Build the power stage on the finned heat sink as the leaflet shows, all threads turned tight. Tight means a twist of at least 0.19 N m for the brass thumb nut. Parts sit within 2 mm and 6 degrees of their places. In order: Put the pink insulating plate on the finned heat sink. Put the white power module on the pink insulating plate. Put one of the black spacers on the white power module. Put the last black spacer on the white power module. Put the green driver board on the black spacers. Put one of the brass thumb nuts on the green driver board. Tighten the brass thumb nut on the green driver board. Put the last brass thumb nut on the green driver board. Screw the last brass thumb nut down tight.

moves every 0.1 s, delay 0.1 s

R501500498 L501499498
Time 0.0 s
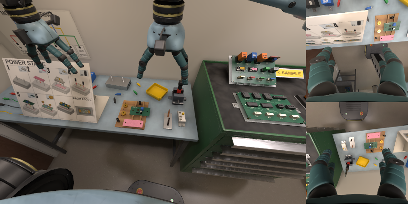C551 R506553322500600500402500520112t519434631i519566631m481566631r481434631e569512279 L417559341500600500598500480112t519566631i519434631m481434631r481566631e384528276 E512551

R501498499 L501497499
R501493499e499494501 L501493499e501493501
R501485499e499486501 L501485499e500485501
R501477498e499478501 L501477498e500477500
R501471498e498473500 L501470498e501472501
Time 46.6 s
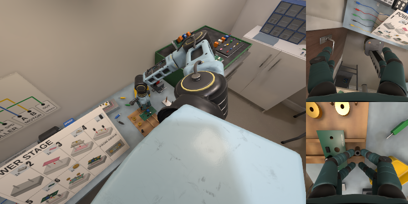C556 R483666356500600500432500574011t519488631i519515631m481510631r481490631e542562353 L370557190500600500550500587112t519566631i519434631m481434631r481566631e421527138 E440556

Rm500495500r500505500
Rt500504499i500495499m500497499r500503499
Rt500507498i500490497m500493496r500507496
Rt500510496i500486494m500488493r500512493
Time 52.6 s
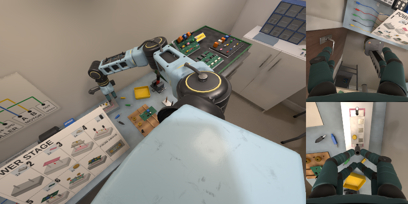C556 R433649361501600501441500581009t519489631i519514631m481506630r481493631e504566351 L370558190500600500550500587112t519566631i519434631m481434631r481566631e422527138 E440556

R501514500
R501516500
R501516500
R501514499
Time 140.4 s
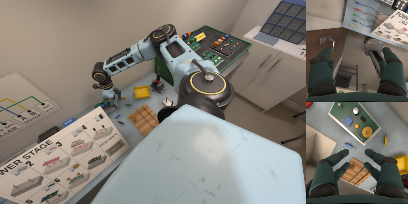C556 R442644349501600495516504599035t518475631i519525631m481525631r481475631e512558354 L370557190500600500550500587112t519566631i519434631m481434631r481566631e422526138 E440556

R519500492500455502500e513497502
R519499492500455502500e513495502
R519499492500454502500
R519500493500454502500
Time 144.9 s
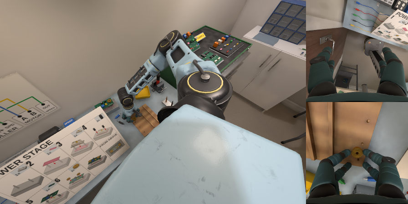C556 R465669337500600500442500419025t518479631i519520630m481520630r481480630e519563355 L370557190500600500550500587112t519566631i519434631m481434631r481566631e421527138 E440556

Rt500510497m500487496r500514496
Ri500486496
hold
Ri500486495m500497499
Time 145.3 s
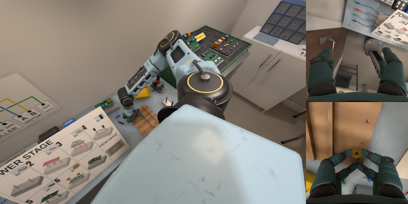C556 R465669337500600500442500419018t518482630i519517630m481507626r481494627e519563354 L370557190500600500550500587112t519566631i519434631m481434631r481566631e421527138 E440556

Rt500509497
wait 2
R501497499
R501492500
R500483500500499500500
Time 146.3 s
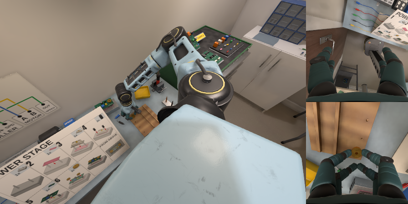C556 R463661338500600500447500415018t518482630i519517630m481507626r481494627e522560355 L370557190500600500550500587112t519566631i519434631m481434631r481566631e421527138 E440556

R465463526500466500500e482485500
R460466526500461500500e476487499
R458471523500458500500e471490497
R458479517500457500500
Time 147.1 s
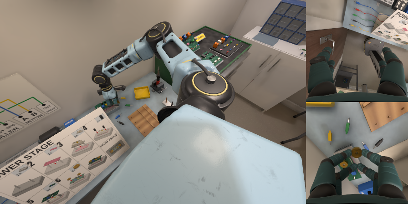C556 R438647350500600499529499404018t518482630i519517630m481507626r481494627e508556353 L370558190500600500550500587112t519566631i519434631m481434631r481566631e422527138 E440556

R457499486501457501500
R457499478501457501500e457505480
R458499474500458501500
R462501474500462500500
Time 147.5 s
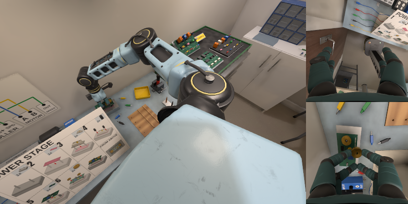C556 R424647345501600500570499428018t518482630i519517630m481507626r481494627e495558348 L370558190500600500550500587112t519566631i519434631m481434631r481566631e422527138 E440556

R468502478500468500500
R478505484500477501500
R488506490500486501500
R495505495t500509498i500485494
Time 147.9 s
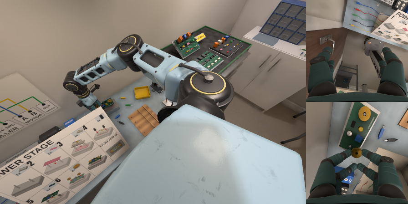C556 R414647339501600499590499455018t518482630i519517630m481507626r481494627e484560342 L370558190500600500550500587112t519566631i519434631m481434631r481566631e422527138 E440556

R499504498
hold
hold
hold
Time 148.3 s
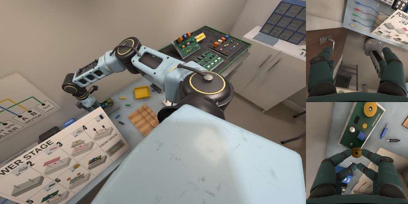C556 R413649338501600500591499459018t518482631i519517630m481507626r481494627e483561340 L370558190500600500550500587112t519566631i519434631m481434631r481566631e422527138 E440556

hold
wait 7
R500499504
R499499508500500501500
R497499511499500501500
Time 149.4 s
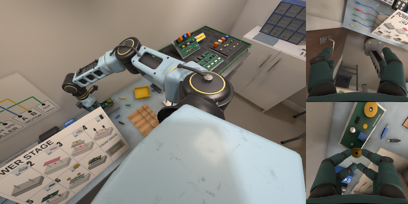C556 R413649339501600500591499459018t518482631i519517630m481507626r481494627e483562340 L370558190500600500550500587112t519566631i519434631m481434631r481566631e422527138 E440556

R497499513
R498499510499501501500
R499500506
R501501502
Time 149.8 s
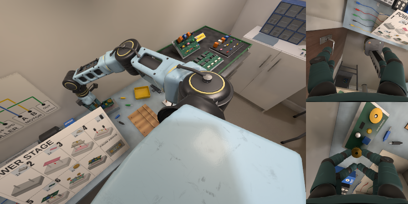C556 R411649342500600498591500458018t518482631i519517630m481507626r481494627e482562339 L370558190500600500550500587112t519566631i519434631m481434631r481566631e422527138 E440556

R501503501
R501505500
R501506500
R501507500
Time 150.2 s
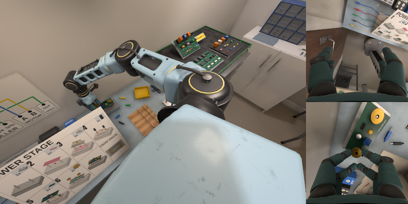C556 R411650342499600498591500458018t518482631i519517630m481507626r481494627e482563339 L370558190500600500550500587112t519566631i519434631m481434631r481566631e422527138 E440556

R502507500
R502505500
R502504500
hold
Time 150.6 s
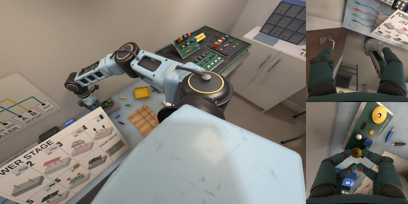C556 R411652342499600498591500458018t518482631i519517630m481507626r481494627e481565338 L370558190500600500550500587112t519566631i519434631m481434631r481566631e422527138 E440556

hold
hold
R500500501500508500500
R499500502500519500500
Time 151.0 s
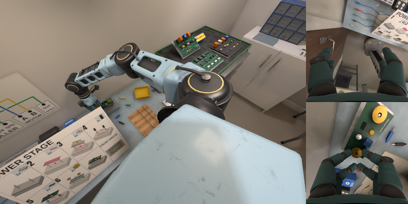C556 R411652342499600498591500458018t518482631i519517630m481507626r481494627e481565338 L370558190500600500550500587112t519566631i519434631m481434631r481566631e422527138 E440556

R497500503500533500500e494500495
R496500505500545500500
R496500506500553500500
R496500507500556501500
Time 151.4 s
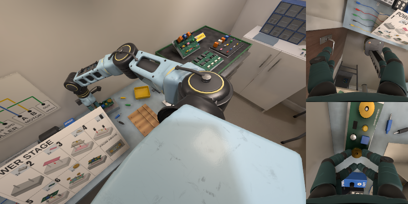C556 R410652343499600499569500428018t518482631i519517630m481507626r481494627e480565337 L370557190500600500550500587112t519566631i519434631m481434631r481566631e422527138 E440556

R498500508500557501500
R499500508500556501500e495500496
R500500508500549500500
R501500506500539500500t500506498i500488496m500498499r500502499
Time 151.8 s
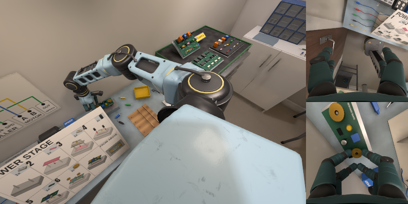C556 R408652346498600500514500401018t518483631i519517630m481507626r481494627e479565336 L370557190500600500550500587112t519566631i519434631m481434631r481566631e422527138 E440556

R501500504500525500500t500502500i500496499m500499500r500501500
Rt500499500i500501500m500501500r500499500
Rt500497500i500503500m500503500r500497500
Rt500497500i500503500m500504500r500496500
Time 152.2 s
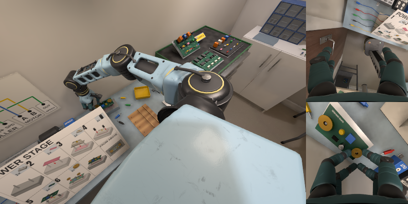C556 R408652347498600500486500401021t518481631i519518631m481508627r481493627e478565336 L370557190500600500550500587112t519566631i519434631m481434631r481566631e422527138 E440556

Rm500503500
Rm500504501r500495501
Ri500501500m500507503r500492503
Ri500501500m500509503r500491503
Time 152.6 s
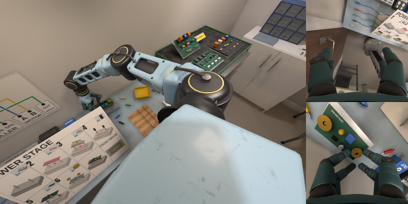C556 R408652347498600500486500401025t518479631i519520631m481512627r481489627e478565335 L370557190500600500550500587112t519566631i519434631m481434631r481566631e422527138 E440556

Rt500499500m500508503r500492503
Ri500501500m500506502r500494502
hold
hold
R502496501500500502500
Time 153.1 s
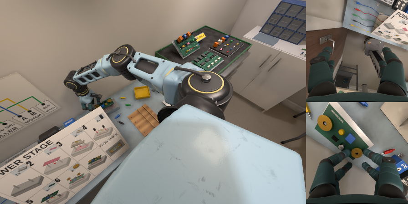C556 R408652347498600500486500401027t518478631i519521631m481520630r481480631e478565335 L370557190500600500550500587112t519566631i519434631m481434631r481566631e422527138 E440556

R501493501501500505500r500499500
R502488501501500508500m500501500
R503486500501499510500t500505500i500496500m500496500r500505500
R503488498500490508500r500505500
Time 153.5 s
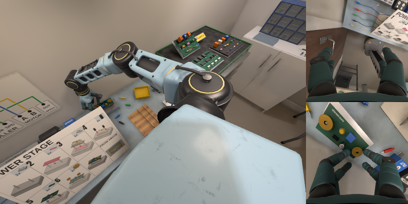C556 R408651347494600501486500401028t518478631i519522631m481521631r481478631e481563338 L370557190500600500550500587112t519566631i519434631m481434631r481566631e422527138 E440556

R502491496500479506500
R502495495500464503500t500505500i500496500m500496500r500505500e505499504
R503498493500451501500t500505500i500496500m500496500r500505500e503503501
R504499493500442500500i500496500e499505498
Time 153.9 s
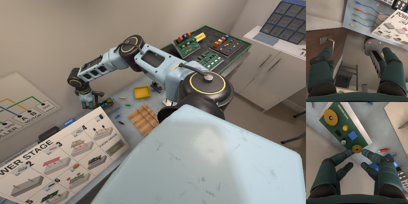C556 R408647346487599500505500400018t518483631i519518631m481517631r481483631e485561342 L370557190500600500550500587112t519566631i519434631m481434631r481566631e422527138 E440556

R505500492499440500500t501500500i500498500m500499500r500501500e499507497
R505499493499447501500t500505498i500492498m500493498r500508497e497506497
R505500495499457501500t500501500i500498500m500498500r500501500e498505497
R504499497500472501500t500505499i500493498m500493498r500507498
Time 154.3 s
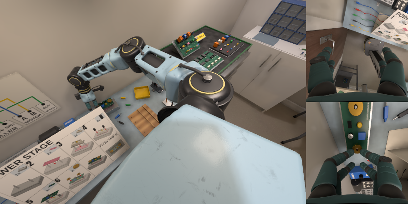C556 R409647344490599491562500422011t519487631i519514630m481514630r481488631e486562342 L370557190500600500550500587112t519566631i519434631m481434631r481566631e422527138 E440556

Rt500508497i500488495m500488495r500513495
Rt500498501i500502501m500502501r500497501
R502500500r500494502
R502503500t500495502
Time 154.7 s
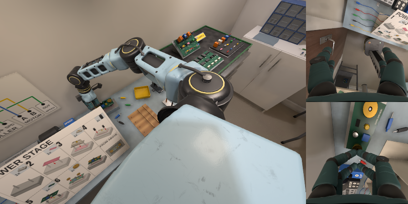C556 R410647343491599489579500439000t518493629i519506628m481507629r481494629e485562342 L370557190500600500550500587112t519566631i519434631m481434631r481566631e422527138 E440556

R501506500500502500500
R500505501500512500500
R499503502500525500500
R497503505500543500500
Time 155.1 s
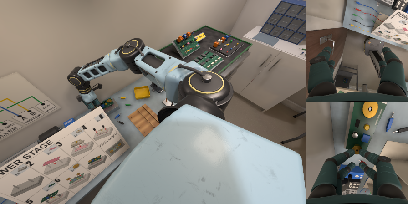C556 R410648343491599489577500437008t518488631i519512630m481512631r481488631e485563342 L370557190500600500550500587112t519566631i519434631m481434631r481566631e422527138 E440556

R496503507500558500500e500497500
R497502509500568500500e499494500
R499502510500573501500e497492499
R501501511500575501500i500501501e496492498
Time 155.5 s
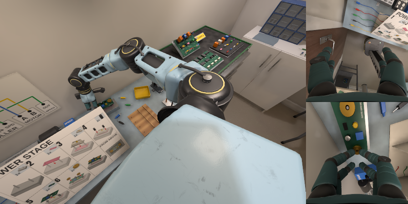C556 R408649345487599496533500406008t518488631i519512631m481513631r481488631e485562342 L370557190500600500550500587112t519566631i519434631m481434631r481566631e422527138 E440556

R503502511500575501500t501498500e495495497
R506502510500576501500e493495496
R507502509500576500500t501498501e491496493
R509501508500576500500
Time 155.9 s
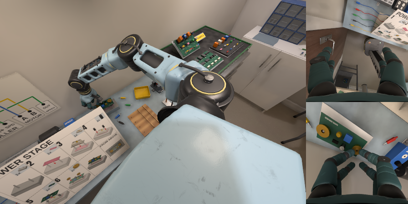C556 R409649349488599507453500412008t519488630i519512630m481513631r481488631e484560342 L370557190500600500550500587112t519566631i519434631m481434631r481566631e421527138 E440556

R510501507500576500500i500500501m500499500r500501500
R511502504501575500500t500503499i500495498m500494498r500506498
R512502502501575500500t500506497i500491496m500490496r500510496e492502492
R512502499501576500500t500505498i500494498m500493498r500506498e490502491
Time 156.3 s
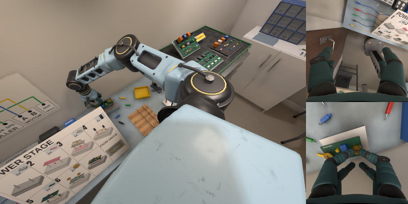C556 R411649351497599513403500475008t519487631i519511631m481512631r481489631e482560340 L370558190500600500550500587112t519566631i519434631m481434631r481566631e422527138 E440556

R512501497501576500500t500503499i500495498m500498499r500502499e492503492
R511501495501576500500t500502500i500496499m500501501e492504492
R510501493501576500500r500499501e493506493
R508501492500576500500t500501500i500497500m500502501e493504493
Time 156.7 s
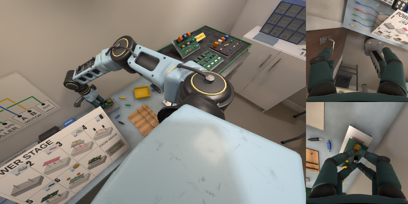C556 R415649350508599511416500554007t519488630i519511630m481507629r481493629e479560338 L370557190500600500550500587112t519566631i519434631m481434631r481566631e422527138 E440556

R506502491500576500500i500498500r500498501
R504502490500575502500i500499500m500502501
R503502489500574504500t500501500
R501502490500564504500r500498501
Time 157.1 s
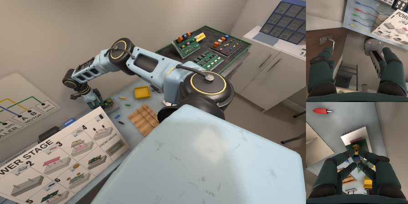C556 R417649348513599502484500599007t518488631i519511631m481509630r481491630e478560337 L370557190500600500550500587112t519566631i519434631m481434631r481566631e421527138 E440556

R500502493501551504500m500502500e506495505
R500499495501533503500e503495504
R501496498500516501500t500499500
R501495501499496499500i500499500
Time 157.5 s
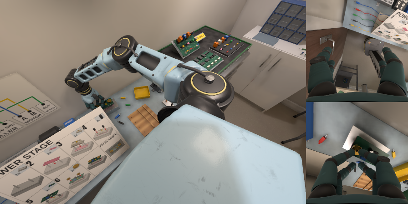C556 R417649345508600497543500590007t518488631i519511631m481511630r481490631e480559339 L370557190500600500550500587112t519566631i519434631m481434631r481566631e421527138 E440556

R502495503499478498500
R503497506499458496500i500502500m500501501r500498500
R503498508499443495500e491505490
R501499509500432496500r500498500e490501491
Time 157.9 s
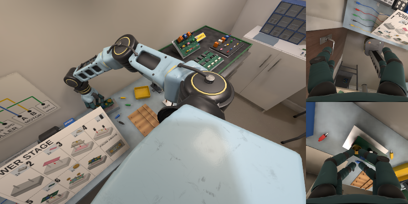C556 R417648345510599497528500596007t518487631i519511631m481511630r481489631e481559339 L370557190500600500550500587112t519566631i519434631m481434631r481566631e422527138 E440556

R499499510500428498500
R497499510500426499500
R496499509500425499500
R494499507500425500500e503498503
